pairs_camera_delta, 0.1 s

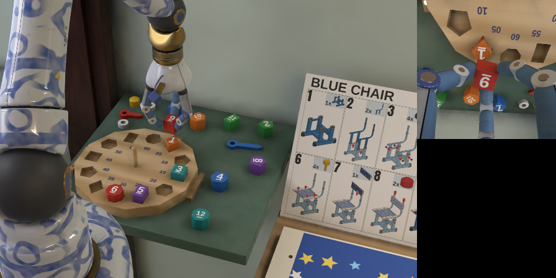R -79 -42 1435, 0 78 63, -72 -44 54, 29, tips 0 -22 147, 21 11 147, -18 11 146. Base. Camera 935, 0 -79 -62

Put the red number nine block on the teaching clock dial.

position x=-54 y=+11 z=-13 rotation rx=+0.1 ry=-2.6 rz=-1.8 grip=-15 thumb thumb_x=+0 thumb_y=+4 thumb_z=-2 index index_x=-6 index_y=-3 index_z=-2 middle middle_x=+6 middle_y=-3 middle_z=-3 | base forward=+0 left=+0 turn_left=+0.0
